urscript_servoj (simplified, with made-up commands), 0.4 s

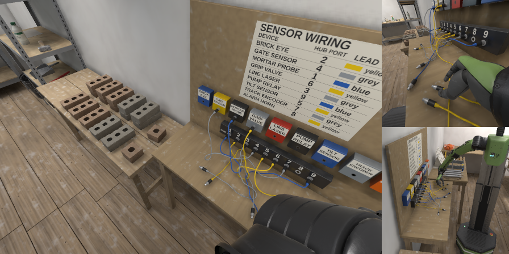R joints -51 47 39 67 88, 23 -515 873, 25 55 -79, 91 -40 0, 15, tips 15 26 125, 15 68 125, 6 44 74, -10 41 66. Torso joints 868. Base. Head -34 46. Camera 116 -46 1625, 58 -39 -72, -56 -83 0
servoj([-0.8934, 0.8141, 0.6735, 1.1737, 1.5278])
rq_move(215)
set_thumb([0.015, 0.026, 0.125])
set_index([0.015, 0.068, 0.125])
set_middle([0.006, 0.044, 0.074])
set_ring([-0.010, 0.041, 0.066])
set_torso([0.868])
set_base([0.000, 0.000, 0.0000])
set_head([-0.5989, 0.8001])

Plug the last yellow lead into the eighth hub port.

servoj([-0.8763, 0.7954, 0.6408, 1.1513, 1.5601])
rq_move(216)
set_thumb([0.016, 0.025, 0.124])
set_index([0.015, 0.067, 0.125])
set_middle([0.006, 0.043, 0.074])
set_base([0.000, 0.000, 0.0002])
